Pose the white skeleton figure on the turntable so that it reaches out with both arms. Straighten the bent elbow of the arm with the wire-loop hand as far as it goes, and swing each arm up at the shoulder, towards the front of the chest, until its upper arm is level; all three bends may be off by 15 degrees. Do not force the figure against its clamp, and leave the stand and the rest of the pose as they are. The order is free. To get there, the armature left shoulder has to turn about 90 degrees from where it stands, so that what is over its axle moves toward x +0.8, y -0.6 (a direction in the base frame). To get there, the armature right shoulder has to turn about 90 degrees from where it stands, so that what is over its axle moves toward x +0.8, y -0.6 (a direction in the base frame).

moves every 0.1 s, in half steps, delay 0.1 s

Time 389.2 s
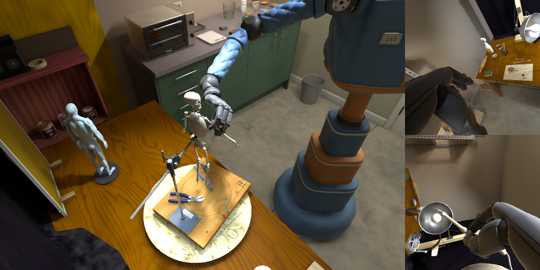C544 R500642407471549418564446445000t524545621i524557622m506532587r487551615e540598513 L672592407500600500506500600096t517513622i529394623m506393625r482393621e752557427

R516490505506498490500
R519486507511498481500
R521480508517500475500
R523478509521502473500
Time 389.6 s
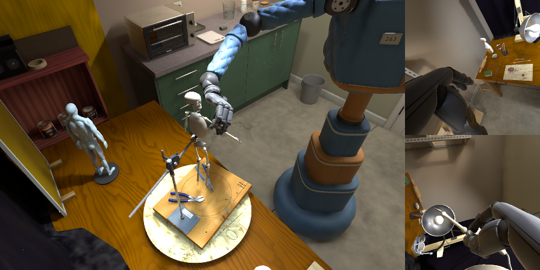C544 R502641408476557421560445442000t525545621i524557623m506533588r487551616e539594514 L672592407500600500506500600096t517513622i529394623m506393625r482393621e752557427

R524474507523504472500
R522472506523506472500
R520472505524510475500
R519472504525512478500m500501501e499426478
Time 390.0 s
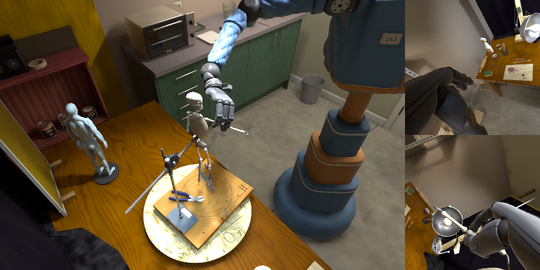C544 R505638409486576437544447427000t525545621i524557623m506533588r487552616e536575511 L672592407500600500506500600096t517513622i529394623m506393625r482393621e752557427

R520468502525512478500m500502502e503432479
R518466501527512479500m500502503e506436474
R514464499527514481500m500503506e511432465
R515462497525514485500m500504508
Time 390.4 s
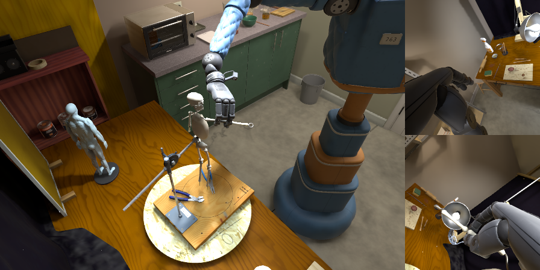C544 R507635410493588453531457415000t525546621i524557622m506533587r487552616e537564507 L672592407500600500506500600096t517513622i529394623m506393625r482393621e752558427

R512464495523512488500i499489495m500505508r501492495
R510468494521510492500
R509470496515508495500
R508472498508506498500
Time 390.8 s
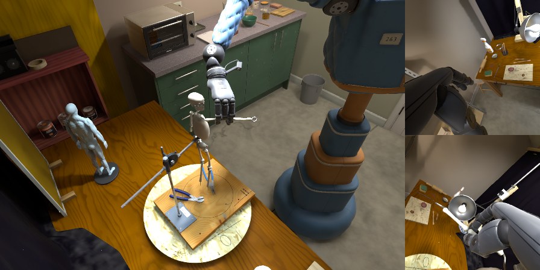C544 R509631409499596472519473406000t525547620i525558622m506534589r487555618e542549496 L672592407500600500506500600096t517513622i529394623m506393625r482393621e752557427

R507476500504504500500
hold
hold
hold
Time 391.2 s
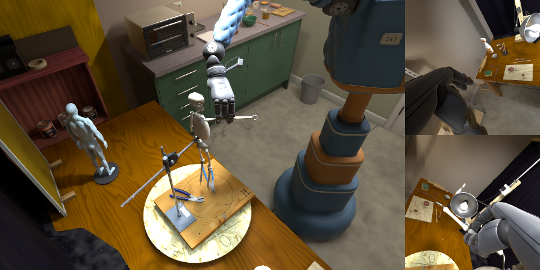C544 R509630409500597476518476404000t525548620i525557622m506534589r487555618e543548494 L672592407500600500506500600096t517513622i529394623m506393625r482393621e752557427

Rt498485503i501506500m500500501r499506499
Rt498486502
Rt498486501r499506499
R504488500t498488501i501506499r499506499
Rt499495501i501506499r499507500
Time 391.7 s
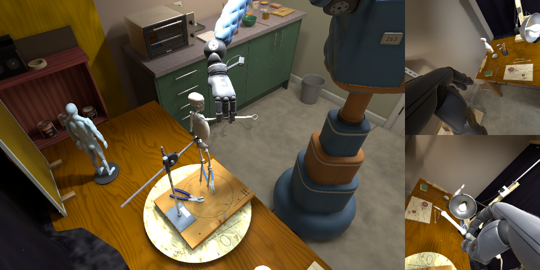C544 R509628409499597475518475405000t523534622i525563622m506534590r486562618e543547494 L672591407500600500506500600096t517513622i529394623m506393625r482393621e752557427

Rt500497501i500504501r500505502
Rt500499501i500499501r500501502
Rt500498501i500496501
Ri500497501r500499502
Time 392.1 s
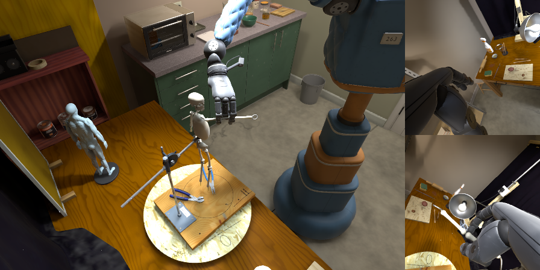C544 R509629409498597475518475405005t523528623i525566622m506534590r486567619e543547494 L672592407500600500506500600096t517513622i529394623m506393625r482393621e751557427

hold
Ri500501501
Ri500502501
R502494504
R507478509499498502500i500501501
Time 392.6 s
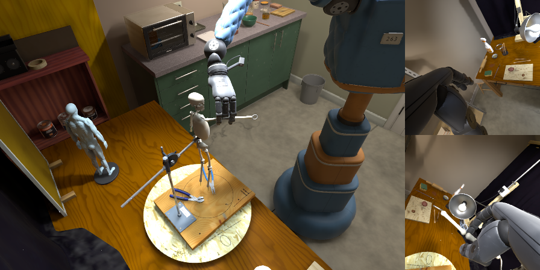C544 R509628409498597474518475405006t523527624i525566624m506534590r486567621e543547494 L672592407500600500506500600096t517513622i529394623m506393625r482393621e751557427

R511460513499496506500
R512446523497494512500
R512444535494492518500
R510454546493490524500
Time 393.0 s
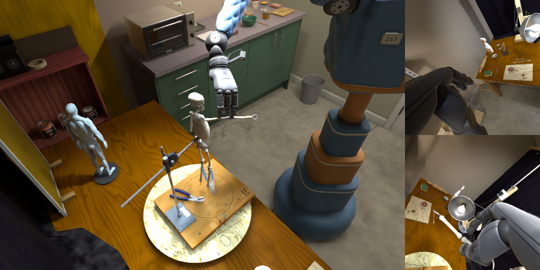C544 R510620412493596472523475406007t523527624i525567625m506534590r486567621e545539501 L672592407500600500506500600096t517513622i529394623m506393625r482393621e751557427

R507466551493486528500
R503480553492486530500
R499492553492486530500
R493502552492484530500
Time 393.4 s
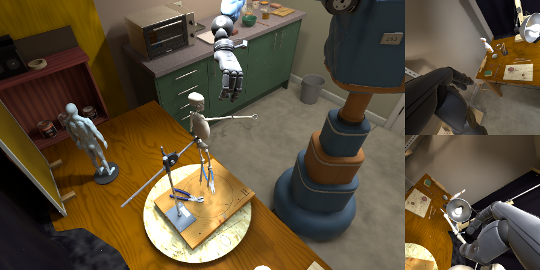C544 R510614421478591466535475410006t523527624i525567625m506534590r486567621e545536513 L672592407500600500506500600096t517513622i529394623m506393625r482393621e751557427

R488512551492484530500
R486522547492486530500
R482530543492486530500
R478536538492486530500
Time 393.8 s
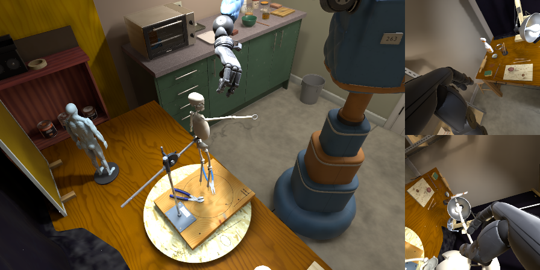C544 R506618433460580455552479417006t523527624i525567625m506534590r486567621e543544530 L672592407500600500506500600096t517513622i529394623m506393625r482393621e751557427

R475540534491486532500
R477542528491486532500
R474542524492486530500
R473544521493486531500
